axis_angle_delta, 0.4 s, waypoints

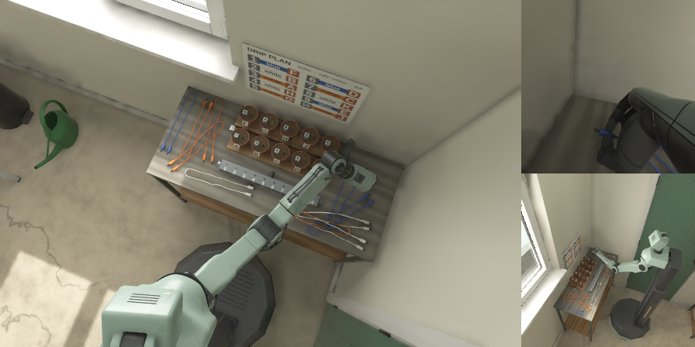R 724 -388 51, 34 -10 -93, -23 -97 2, 1, tips 23 41 128, 25 67 131, 8 54 75, -13 52 67. Base. Camera 231 -148 1519, 22 10 -97, 38 -92 0

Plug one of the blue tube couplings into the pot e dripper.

position: -0.1 1.7 5.3; rotation: -0.50 0.68 0.54 13.2; gripper: 0.0; thumb: 0.1 0.5 -0.2; index: 0.1 -0.5 -0.3; middle: 0.0 0.0 0.0; ring: 0.0 -0.1 0.0
base: 0.0 0.0 0.0
